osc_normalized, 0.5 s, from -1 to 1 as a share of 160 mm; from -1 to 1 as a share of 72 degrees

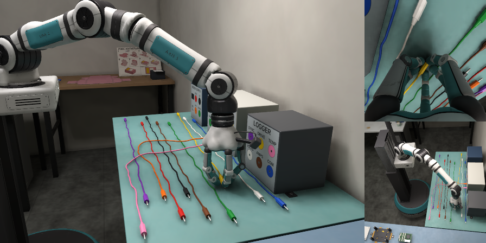R 578 -512 17, -1 -10 -99, -88 47 -4, 21, tips 0 -17 146, 17 -6 146, 10 14 146, -12 17 147, -21 -7 147. Base. Camera 235 -1131 393, 33 90 -29, 94 -35 -1

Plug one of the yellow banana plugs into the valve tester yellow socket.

[0.003, -0.001, 0.034, 0.000, 0.000, 0.000, 0.81, 0.000, 0.002, -0.006, 0.000, 0.006, -0.006, -0.001, -0.007, -0.002, 0.018, -0.030, -0.009, 0.046, 0.012, -0.011, 0.000, 0.000, 0.000]
